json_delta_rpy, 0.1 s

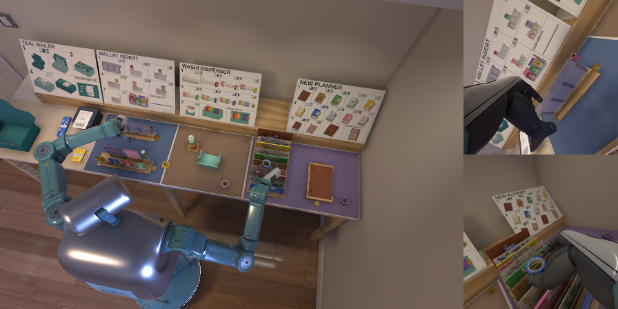R 532 -524 169, 74 36 -58, 44 -90 0, 22, tips 15 21 124, 15 71 125, 7 45 63. L 595 244 166, -1 34 -94, -100 -1 0, 34, tips 15 -13 125, 15 -80 126, 6 -44 74. Base. Camera -84 -464 1482, 44 8 -90, 18 -98 0

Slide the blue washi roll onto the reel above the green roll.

{"right": {"position": {"x": 8.0, "y": 22.4, "z": -0.5}, "rotation": {"roll": 0.0, "pitch": -0.2, "yaw": 1.9}, "grip": 0.07}}
